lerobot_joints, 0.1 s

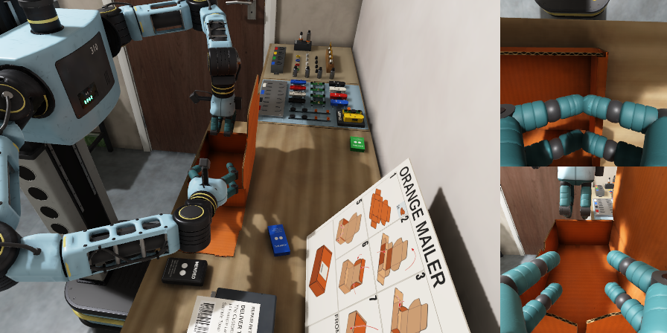R joints 43 62 -57 98 145 -59 -1, 450 -119 101, -2 96 -26, 100 3 2, 44, tips 18 -30 131, 19 30 131, -19 30 131, -19 -31 131. L joints 96 31 -98 105 95 -84 -16, 430 71 80, -3 0 -100, -1 100 0, 0, tips 19 5 108, 19 -6 109, -19 -6 109, -19 5 107. Torso joints 643. Base. Camera 612 -686 634, -11 74 -66, 99 14 0
{"right_j1.pos": 42.5, "right_j2.pos": 61.7, "right_j3.pos": -57.3, "right_j4.pos": 98.0, "right_j5.pos": 144.7, "right_j6.pos": -59.0, "right_j7.pos": -0.8, "right_grip.pos": 40, "right_thumb_x.pos": 18.3, "right_thumb_y.pos": -30.2, "right_thumb_z.pos": 130.9, "right_index_x.pos": 18.6, "right_index_y.pos": 30.4, "right_index_z.pos": 131.2, "right_middle_x.pos": -18.6, "right_middle_y.pos": 30.4, "right_middle_z.pos": 131.4, "right_ring_x.pos": -18.6, "right_ring_y.pos": -30.7, "right_ring_z.pos": 130.7, "left_j1.pos": 95.9, "left_j2.pos": 31.0, "left_j3.pos": -98.3, "left_j4.pos": 104.7, "left_j5.pos": 95.2, "left_j6.pos": -84.0, "left_j7.pos": -16.3, "left_grip.pos": 0, "left_thumb_x.pos": 18.7, "left_thumb_y.pos": 5.2, "left_thumb_z.pos": 108.0, "left_index_x.pos": 18.6, "left_index_y.pos": -5.9, "left_index_z.pos": 108.7, "left_middle_x.pos": -18.6, "left_middle_y.pos": -6.0, "left_middle_z.pos": 109.3, "left_ring_x.pos": -18.6, "left_ring_y.pos": 5.1, "left_ring_z.pos": 106.9, "t1.pos": 643.5, "forward.pos": 0.0, "left.pos": 0.0, "turn_left.pos": 0.0}

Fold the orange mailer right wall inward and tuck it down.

{"right_j1.pos": 45.2, "right_j2.pos": 63.2, "right_j3.pos": -56.2, "right_j4.pos": 99.8, "right_j5.pos": 143.7, "right_j6.pos": -60.8, "right_j7.pos": 0.9, "right_grip.pos": 32, "right_thumb_x.pos": 18.3, "right_thumb_y.pos": -25.2, "right_thumb_z.pos": 130.9, "right_index_x.pos": 18.6, "right_index_y.pos": 25.4, "right_index_z.pos": 131.2, "right_middle_x.pos": -18.6, "right_middle_y.pos": 24.5, "right_middle_z.pos": 131.4, "right_ring_x.pos": -18.6, "right_ring_y.pos": -26.7, "right_ring_z.pos": 130.7, "left_j1.pos": 94.8, "left_j2.pos": 21.2, "left_j3.pos": -98.4, "left_j4.pos": 98.2, "left_j5.pos": 95.2, "left_j6.pos": -83.0, "left_j7.pos": -13.0, "left_grip.pos": 0, "left_thumb_x.pos": 18.8, "left_thumb_y.pos": 1.6, "left_thumb_z.pos": 105.8, "left_index_x.pos": 18.6, "left_index_y.pos": 2.1, "left_index_z.pos": 102.8, "left_middle_x.pos": -18.6, "left_middle_y.pos": 2.0, "left_middle_z.pos": 102.3, "left_ring_x.pos": -18.6, "left_ring_y.pos": -0.9, "left_ring_z.pos": 102.9, "t1.pos": 644.1, "forward.pos": 0.1, "left.pos": -0.1, "turn_left.pos": 0.0}
